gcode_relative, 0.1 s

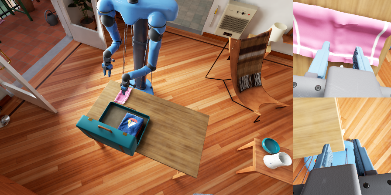R 305 -181 106, 34 0 -94, 0 -100 0, 41. L 382 54 46, 5 -10 -99, -100 0 -5, 45. Base. Camera 1097 530 1310, -50 -17 -85, -39 92 4

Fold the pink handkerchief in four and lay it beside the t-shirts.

G4 P0
